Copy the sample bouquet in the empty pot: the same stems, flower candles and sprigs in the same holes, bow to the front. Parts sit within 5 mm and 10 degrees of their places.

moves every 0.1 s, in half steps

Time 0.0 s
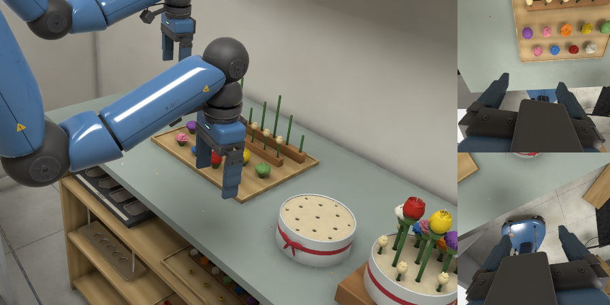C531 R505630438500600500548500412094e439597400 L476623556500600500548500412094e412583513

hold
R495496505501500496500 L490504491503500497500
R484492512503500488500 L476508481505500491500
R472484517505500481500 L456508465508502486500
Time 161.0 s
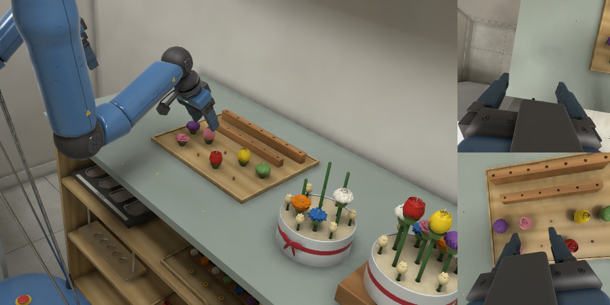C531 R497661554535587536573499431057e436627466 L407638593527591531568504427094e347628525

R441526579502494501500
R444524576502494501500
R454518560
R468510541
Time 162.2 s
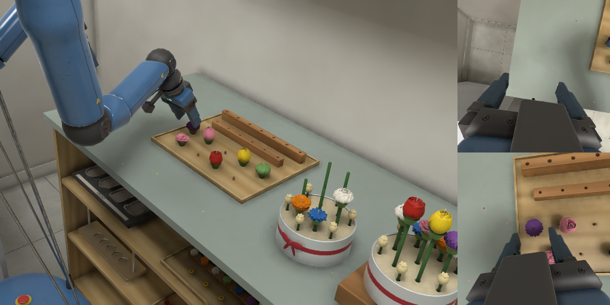C531 R487671573533587537575500434057e437625476 L407638593527591531568504427094e347628525

R519540520
R516534517
R511524513502500499500
R505514505
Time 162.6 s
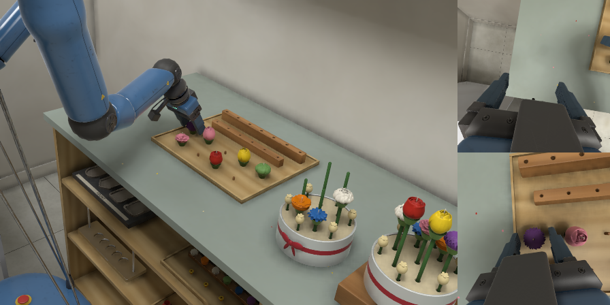C531 R490678576533587538575500434057e439624480 L408639593527591531568504427094e347628525

hold
hold
R500500500500500500479
R500500500
hold
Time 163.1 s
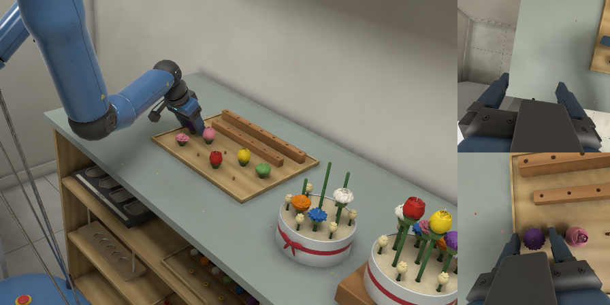C531 R490678576533586538575500434057e439624480 L407639593527591531568504427094e347628525

hold
hold
hold
hold
hold
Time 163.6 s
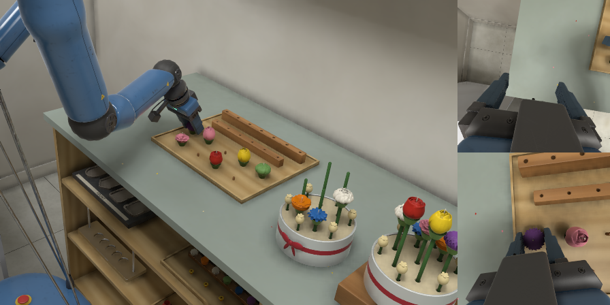C531 R490678576533586538575500434041e439624480 L407639593527591531568504427094e347628525

R501476498500500500490
R504452493
R518440472
R533440449
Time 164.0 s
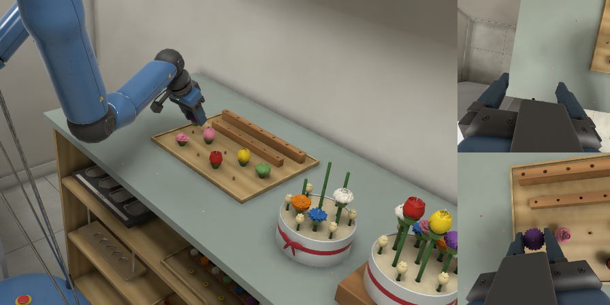C531 R493668572533586538575500434040e439625478 L407639593527591531568504427094e347628525

R544448431
R551456421
R552464415
R554468415
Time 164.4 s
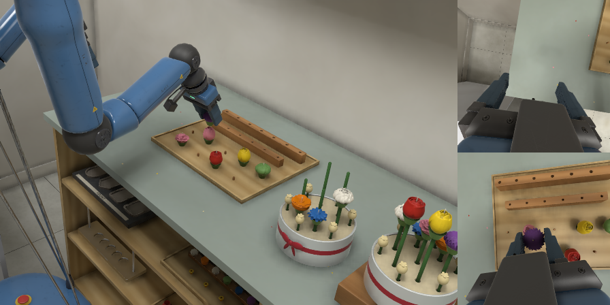C531 R504659554533586538575501434040e439626470 L408639593527591531568504427094e347628525

R554472415
R555474413
R555474413
R555474413
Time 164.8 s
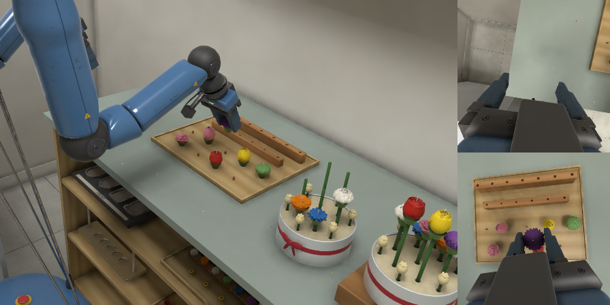C531 R516653535533586538575501434040e439627464 L407639593527591531568504427094e347628525

R555474413
R555474413
R556474416
R554476415
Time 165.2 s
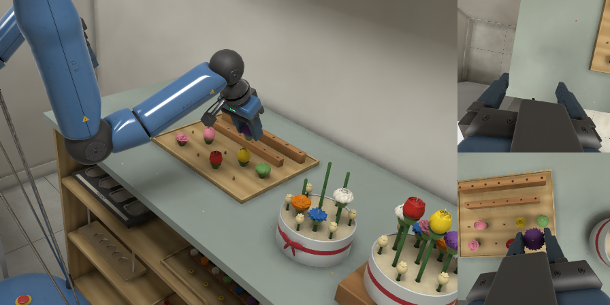C531 R528647517533586538575501434040e442627462 L407639593527591531568504427094e347628525

R555476413
R555474413
R555474413
R555478413
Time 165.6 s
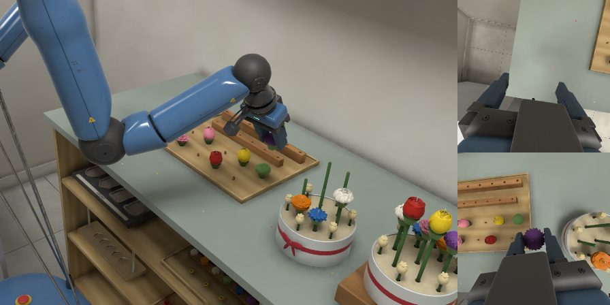C531 R540642497533586538575500434040e449626460 L407639593527591531568504427094e347628525

R555480412
R555480413
R552486417
R548496424
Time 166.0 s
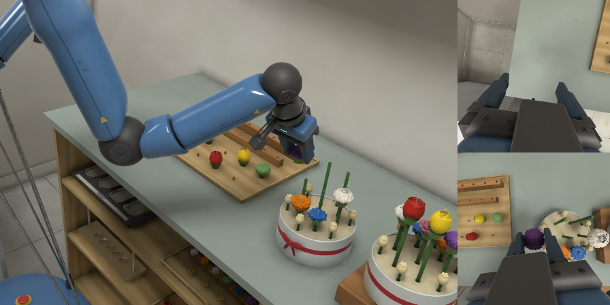C531 R552638479533586538575501434040e460623456 L408639593527591531568504427094e347628525

R533510447500500500500
R519518470
R508514488
hold
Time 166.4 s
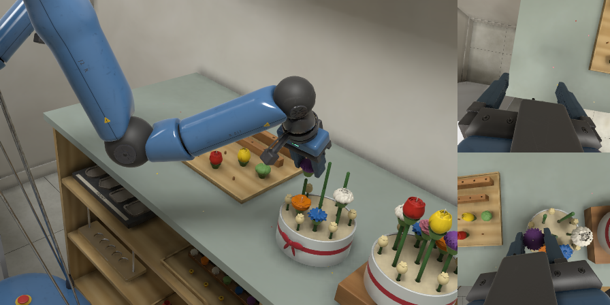C531 R556641473533586538575501434039e463621454 L408638593527591531568504427094e347628525

hold
hold
R498506499
R498514499
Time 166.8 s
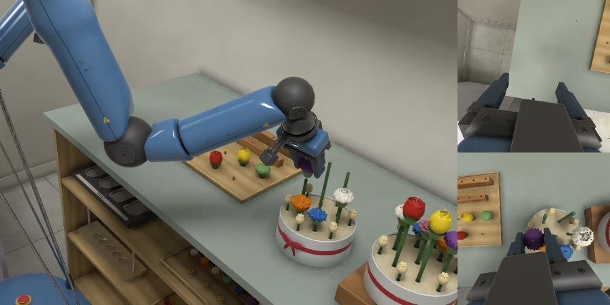C531 R556642473533586538575500434039e463621454 L408639593527591531568504427094e347628525

R500516500
R499516502
R498520501
R498520499
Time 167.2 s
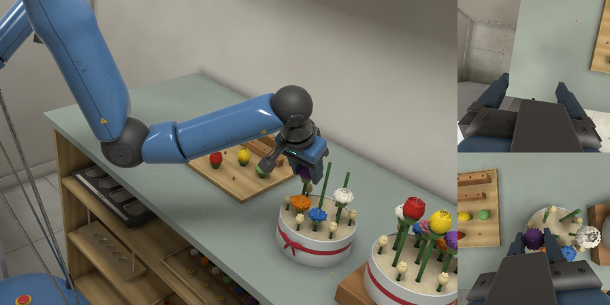C531 R556647473533586538575501434039e462622454 L408639593527591531568504427094e347628525

R501512498
hold
hold
R499502502499500502510
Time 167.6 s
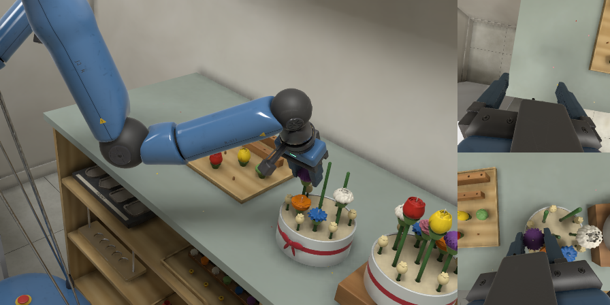C531 R556647473533586538575500434039e461622454 L407638593527591531568504427094e347628525

R499502502499500502509
hold
hold
hold
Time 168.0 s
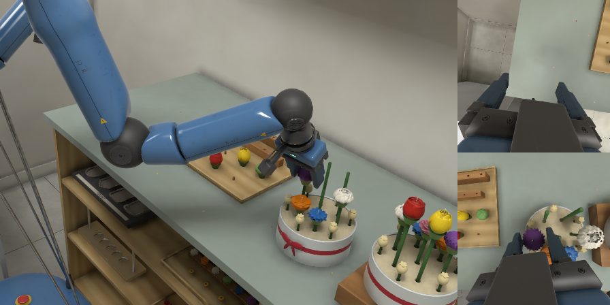C531 R556648473532587538575501434048e461622454 L408639593527591531568504427094e347628525

hold
R500474500
R499450502
R491446510500504500500
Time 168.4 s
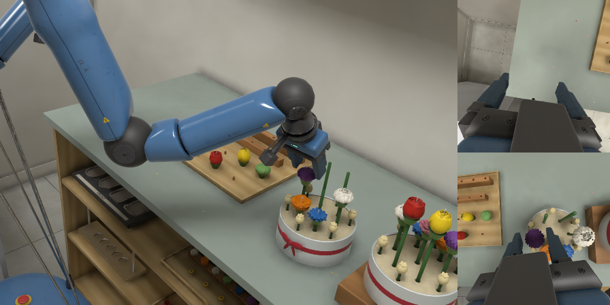C531 R556641473533587538575501434048e463621454 L408638593527591531568504427094e347628525

R480456521500512500508
R461476545499520502500
R443498565499526502500
R434512575499528502500
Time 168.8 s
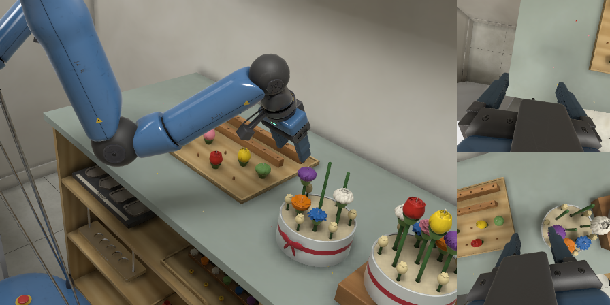C531 R548637482537587533565501424057e456624457 L408638593527591531568504427094e347628525

R431518576499528502500
R434522573499528502500
R434526573499530502500
R434528573501530502500
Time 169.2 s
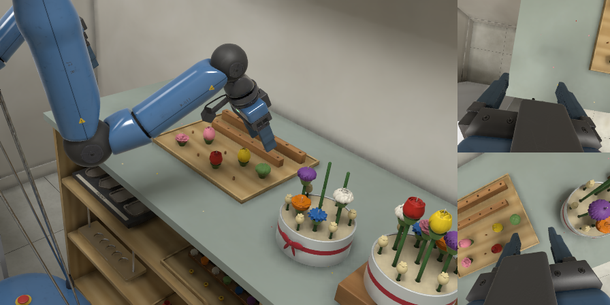C531 R531642501542588522544501410056e442627460 L407638593527591531568504427094e347628525

R432528573501528504500
R432528573499528504500
R434530573499528502500
R435532571501530502500
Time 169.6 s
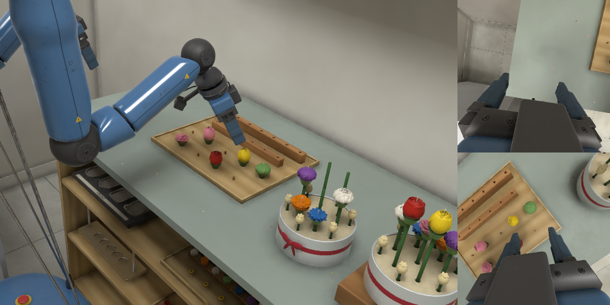C531 R516649517545589512523501403056e435628460 L407639593527591531568504427094e347628525

R433532571501530502500
R432530573499528502500
R434530573499528504500
R434530573501530504500
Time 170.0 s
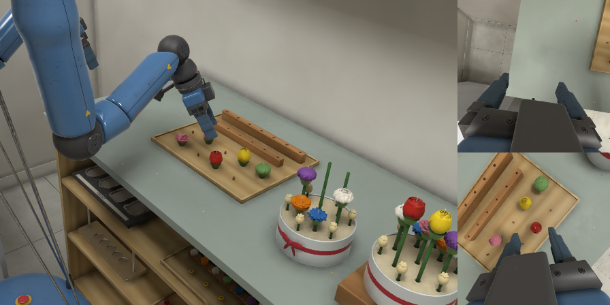C531 R501656533545589501501501400056e435627465 L407638593527591531568504427094e347628525

R432530573501530502500
R432530573501528502500
R432530573501528504500
R433530571501528504500
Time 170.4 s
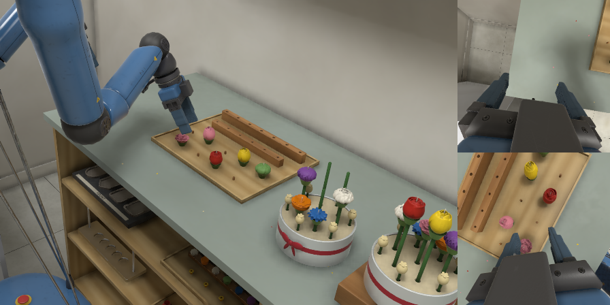C531 R486663548542590491479500402056e437625477 L407638593527591531568504427094e347628525

R438528568499528502500
R450522555499522502500
R463514537501514502500
R481508517501508502500
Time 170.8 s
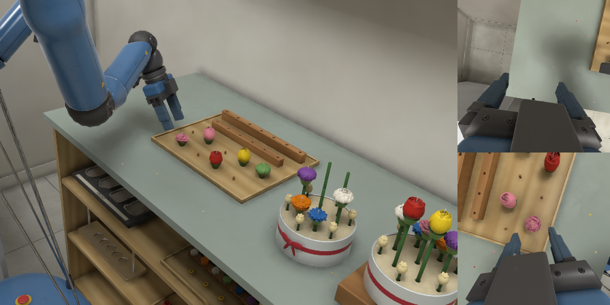C531 R476667559540590484464500407056e436621489 L407639593527591531568504427094e347628525

hold
hold
hold
R509514498
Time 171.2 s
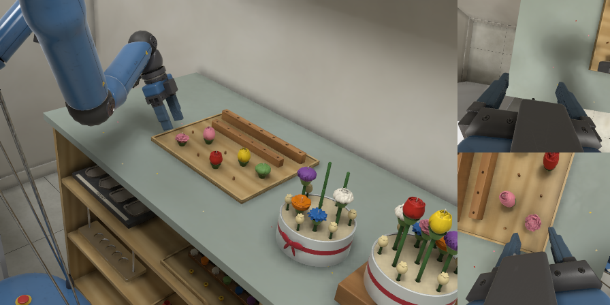C531 R476668559539591485464500407056e436621490 L407638593527591531568504427094e347628525

R518530495
R524538490
R526540488
R522536489
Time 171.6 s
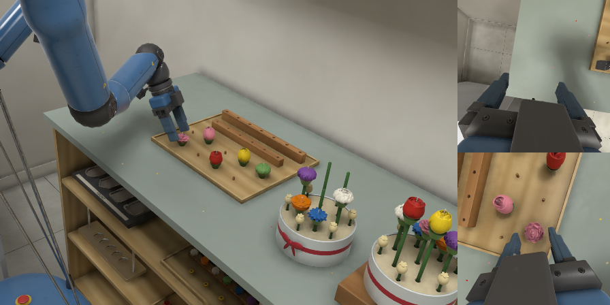C531 R481676557539591484464499407056e438621489 L407639593527591531568504427094e347628525

R517528492
R509514496
hold
hold
R500498500502500501478
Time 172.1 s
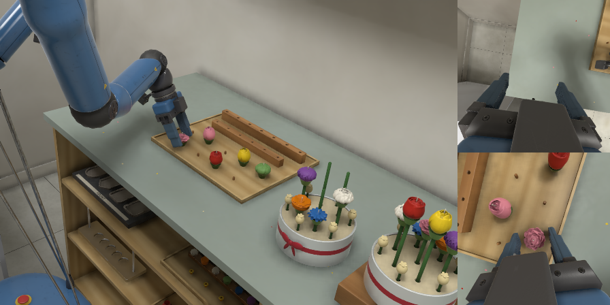C531 R483679556539591484464500407056e438621488 L407639593527591531568504427094e347628525

R500500500
hold
hold
hold
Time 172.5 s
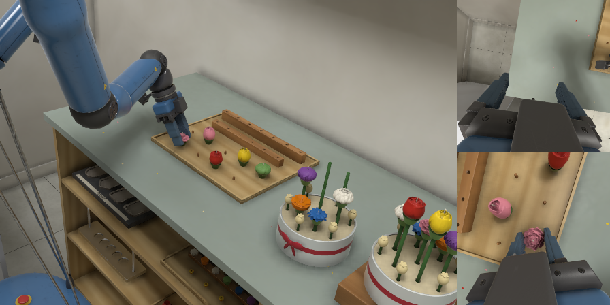C531 R483679556539591485464500407039e438621488 L407639593527591531568504427094e347628525

hold
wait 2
R501474498500500500490
R506450493
R522440473
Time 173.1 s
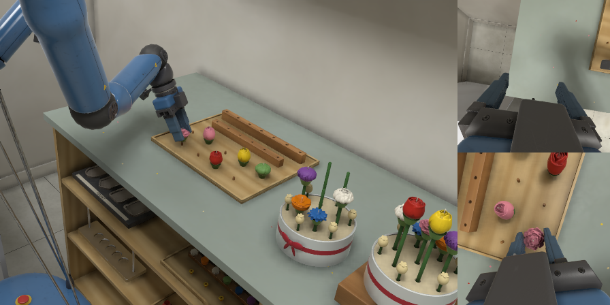C531 R484673556539591486464501407039e438622487 L408639593527591531568504427094e347628525

R541440449498500499500
R555444434
R564452426
R565456422
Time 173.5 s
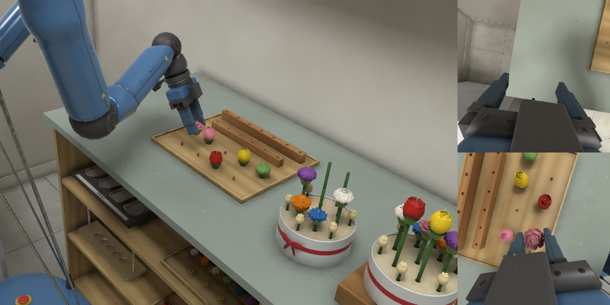C531 R493662545539591486464500407039e440624480 L407639593527591531568504427094e347628525

R565458422
R565460422
R567462423
R567464423
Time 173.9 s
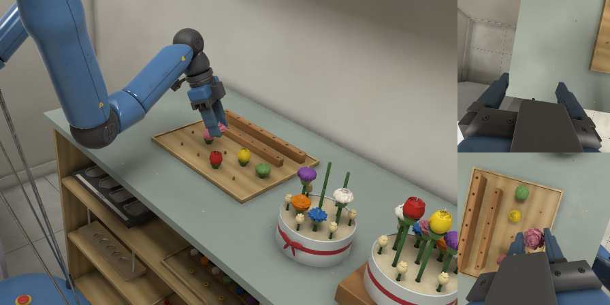C531 R510653526539591485464500407039e442625473 L407639593527591531568504427094e347628525

R567466423
R567466421500500500500
R567466421
R567466421
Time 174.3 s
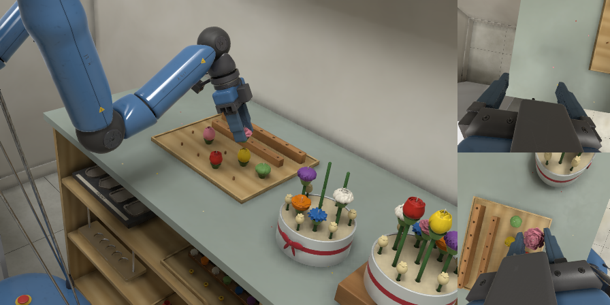C531 R524645509539591486465501407039e446625470 L407639593527591531568504427094e347628525

R567466421
R567468421
R569470422
R569474422
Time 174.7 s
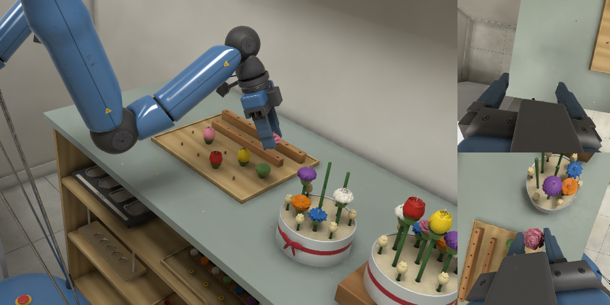C531 R540638491539591486464501407039e455624468 L407639593527591531568504427094e347628525

R568478419
R568482419
R570488420
R567502423
